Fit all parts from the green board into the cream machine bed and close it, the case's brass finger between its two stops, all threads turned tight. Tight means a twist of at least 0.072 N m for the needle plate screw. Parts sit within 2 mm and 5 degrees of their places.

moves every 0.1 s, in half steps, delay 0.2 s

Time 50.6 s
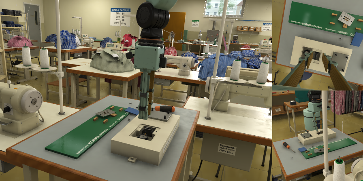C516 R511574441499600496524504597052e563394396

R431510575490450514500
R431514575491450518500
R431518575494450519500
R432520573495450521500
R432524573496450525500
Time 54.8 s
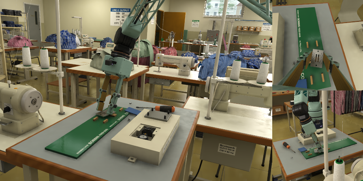C516 R468593487478593472421500561054e544440439

R518428485496508508500
R534432469495518515500
R545450459490524520500
R553464452488530521500
R554472449488532519500
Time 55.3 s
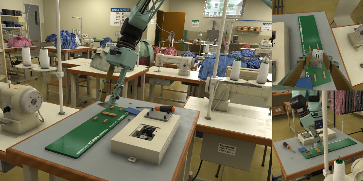C516 R472579484470591472426496567054e552427434

R553478445490534514500
R553482445491536512500
R554484443491538505500
R557486440492540503500
R556488436493544498500
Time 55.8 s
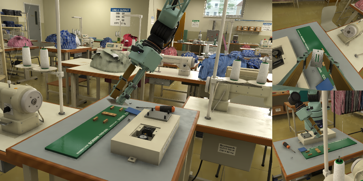C516 R486572470446582480453490588054e570409426

R557492433493546492500
R560496428491550486500
R560500424491552480500
R562510423489552474500
R558524424487550470500
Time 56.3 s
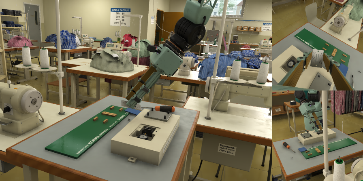C516 R501569453443582501495495600054e579394409

R543544442488540472500
R528556460492528477500
R514554478493514487500
R503540490
R499520498499500498500
